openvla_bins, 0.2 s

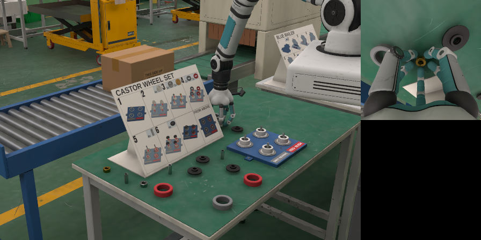R 158 11 1780, -1 92 39, -56 32 -77, 34, tips 0 -26 147, 24 -8 146, 15 20 146, -15 20 146, -24 -8 147. Base. Camera 722, 1 -92 -39

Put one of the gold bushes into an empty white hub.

128 128 128 128 128 128 40 128 130 128 126 128 128 127 126 128 130 125 128 130 129 128 128 128 128
